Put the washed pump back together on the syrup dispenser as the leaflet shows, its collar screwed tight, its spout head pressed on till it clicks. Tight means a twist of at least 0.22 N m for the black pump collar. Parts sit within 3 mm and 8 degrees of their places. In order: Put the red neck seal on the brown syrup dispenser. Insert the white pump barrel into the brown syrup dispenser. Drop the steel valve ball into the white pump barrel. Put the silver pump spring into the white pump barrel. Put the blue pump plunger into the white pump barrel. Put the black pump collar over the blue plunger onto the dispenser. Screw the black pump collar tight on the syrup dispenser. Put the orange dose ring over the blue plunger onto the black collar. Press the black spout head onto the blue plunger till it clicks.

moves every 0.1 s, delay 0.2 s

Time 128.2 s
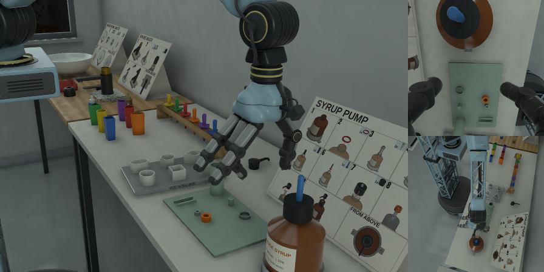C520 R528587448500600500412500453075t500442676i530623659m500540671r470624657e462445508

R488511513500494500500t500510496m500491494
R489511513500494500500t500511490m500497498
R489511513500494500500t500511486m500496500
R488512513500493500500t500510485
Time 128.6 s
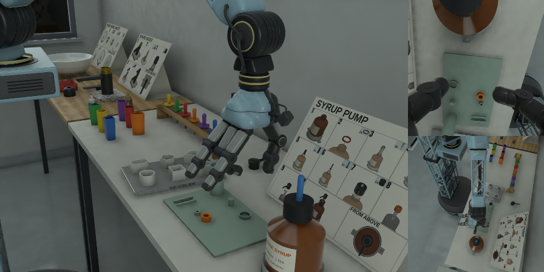C520 R523592453500600500416500445053t500454672i530623659m500530660r470624657e460443509

R488512513500493500500t500510490
R489512513500494500500t500507497m500499500
R489512513500494500500t500501504i500500499m500492497r500498502
R489512513500494500500t500494504i500502498m500500499r500501500
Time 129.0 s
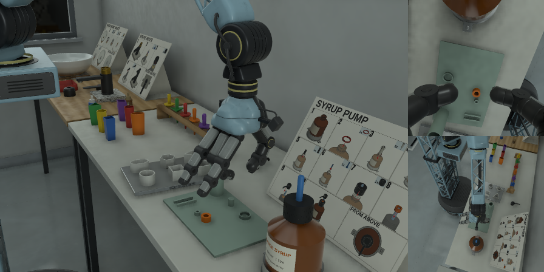C520 R518598459501600499423500436037t500467658i530623659m500528660r470624657e459442510

R489512512500494501500t500498499m500502500
R489513512500494501500t500502497
R489513512501494500500m500502501
R489513512501494500500
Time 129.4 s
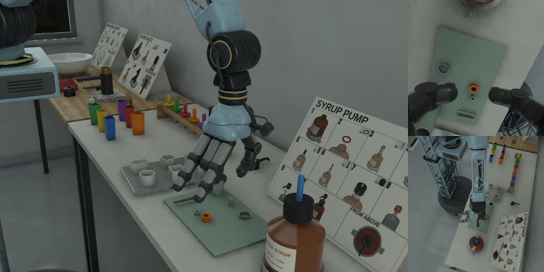C520 R514603464500600499428499430039t500465659i530622660m500528659r470624657e460442510

R489513511500494500500t500503500
R490514512500494500500t500503500i500504497
R490514511500495500500
R489514510500495500500i500502498
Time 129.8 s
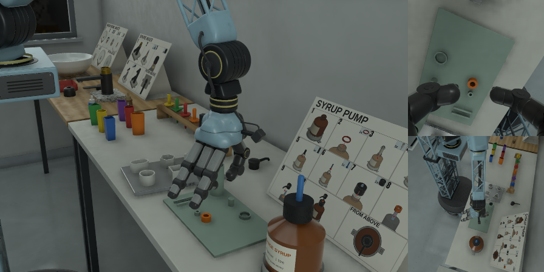C520 R510608469500600500435500424036t500468658i530623659m500528660r470624658e460442509

R490515511500495500500
R491516511500496500500
R491516510500496500500
R493516508500496500500
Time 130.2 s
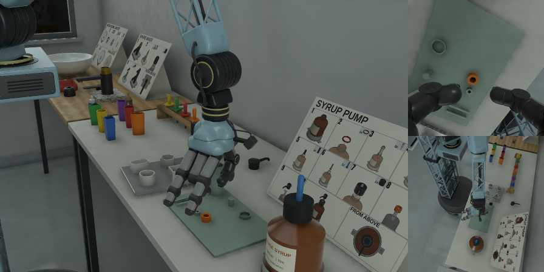C520 R506615473500600500440500420035t500469658i530625656m500528660r470624658e461444508

R493517508500496500500
R494518506500497500500
R496517504500497500500
R499514502
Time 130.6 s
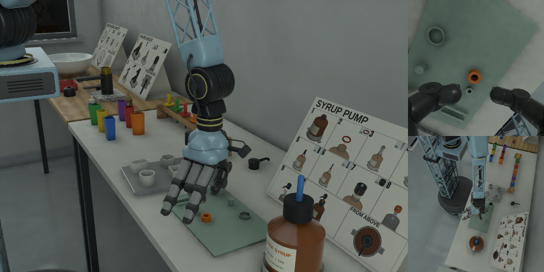C520 R503622476500600500445500417035t500469658i530625657m500528660r470624658e464448506

R499510501
R500506500
Re498501493
hold
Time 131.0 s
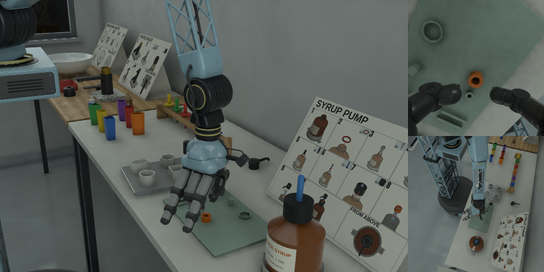C520 R502627477500600500446500416035t500469658i530625657m500528660r470624658e466451505

hold
hold
R500508500
R500516499
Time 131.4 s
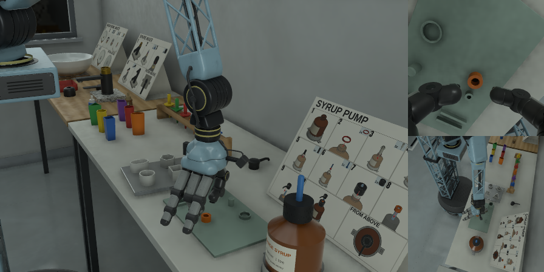C520 R502627477500600500446500416035t500469658i530625657m500528660r470624658e465451504

R500519500
R500516500
R499511500
R500507500
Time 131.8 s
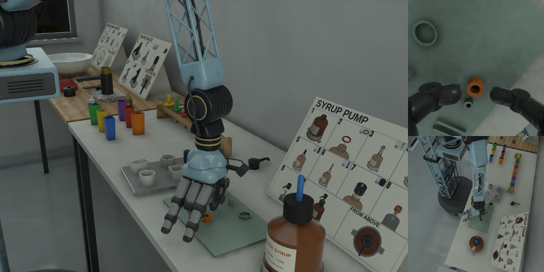C520 R502634476500600500446500416035t500469658i530625657m500528660r470624658e468456502

hold
hold
hold
R499502501
R498503501t500501500m500498500
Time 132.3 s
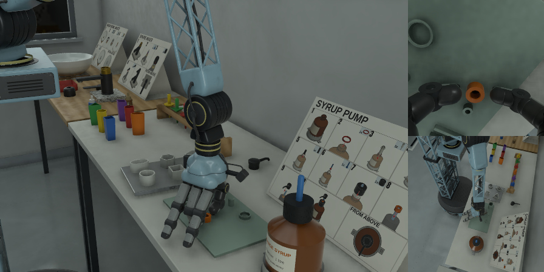C520 R502636476500600500446500416035t500469658i530625657m500528660r470624658e469458501

Rt500505500m500495500
Rt500508500m500492500
Rt500511500m500490500
Rt500500499i500499501m500499499
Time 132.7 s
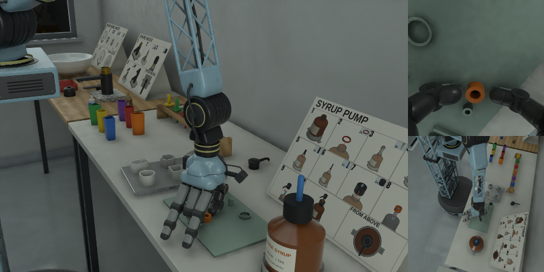C520 R502636477500600500446500416027t500473658i530625657m500524660r470624658e469458501

Rt500500498i500495504m500497498r500498502
Rt500501497i500493506m500494496r500494505
Ri500493506r500490508
R500499500t500504499i500492506m500494498
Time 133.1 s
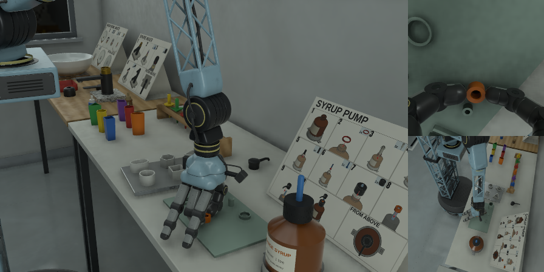C520 R502636477500600500446500416022t500475657i530621660m500520659r470622660e469458501

R500491500i500492506r500492506
R501481499t500504499i500492506r500492505
R506467494500503500500t500505499i500492505m500494498r500492505
R511457487500506500500i500492505m500493498r500492505
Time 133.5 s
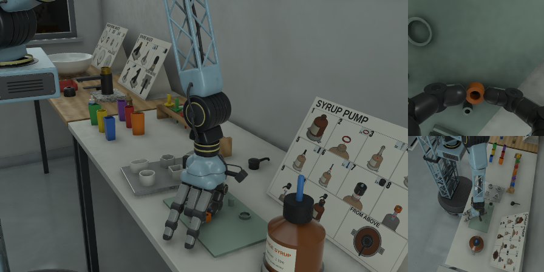C520 R502634477500600500446500416020t500476657i530613666m500520659r470612667e468455502

R519451479500510500500i500493504r500492505
R525450473500512500500i500492504r500493504
R529451469500514500500
R530453467500515501500i500494503
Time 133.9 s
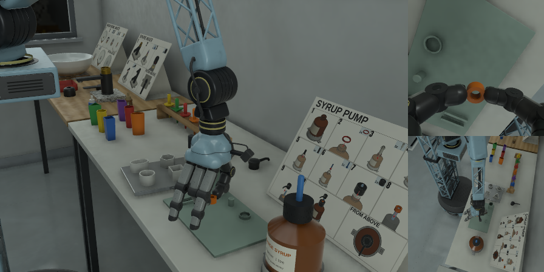C520 R508616470501600500437500422020t500477658i530604672m500520660r470602673e461445507

R532455465500515501500i500495502r500498501
R533457464500516500500
R534459463500516500500
R534460462500516500500e506508491
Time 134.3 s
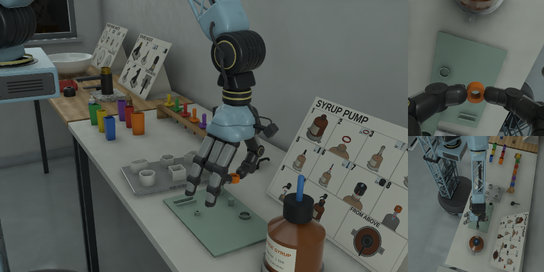C520 R521596456500600500422500437020t500477658i530596676m500520660r470599675e460443509

R536462461500514500500
R535466460500513500500
R533477463500511500500
R529488468500508500500
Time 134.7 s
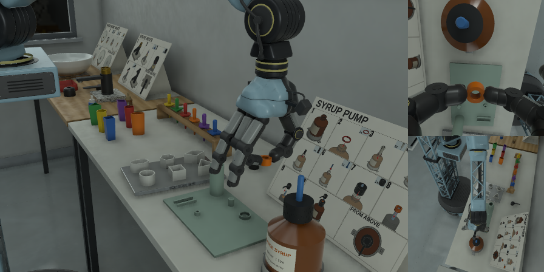C520 R535580441500600500410500456020t500477658i530595676m500520660r470598675e463448505

R520501478500505500500
R510510487
R503512496499501499500
R501509499
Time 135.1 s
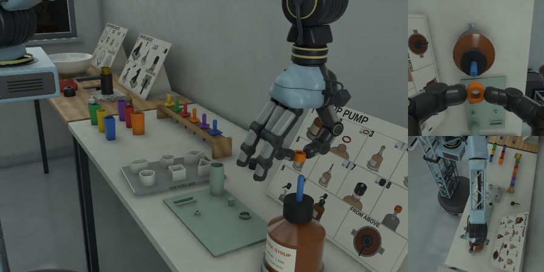C520 R545577429499600501406499466020t500477658i530595676m500520660r470598675e469457499

hold
hold
hold
hold
